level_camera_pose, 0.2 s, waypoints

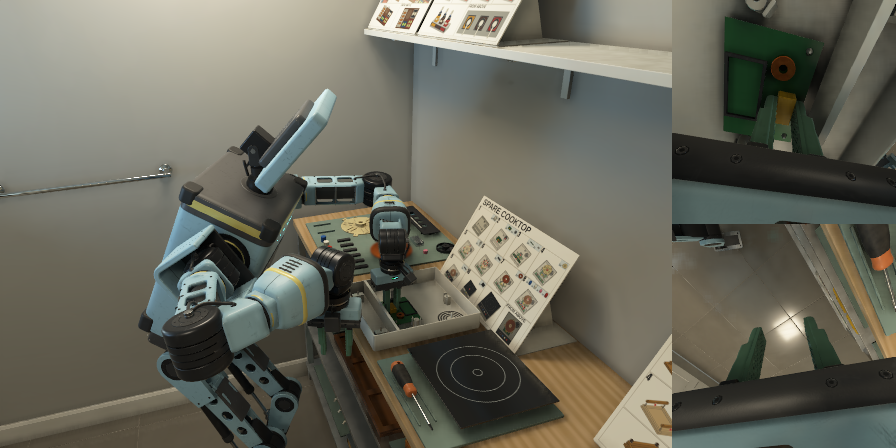R -29 704 884, 0 100 1, 99 0 -12, 44. L 126 822 1215, 0 100 0, -96 0 -28, 17. Base. Camera 855, -2 42 91, 100 4 0
R493676471500600501599500488044 L532706554500600500404500472017 B500500500

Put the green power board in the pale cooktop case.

L532706554500600500404500472000
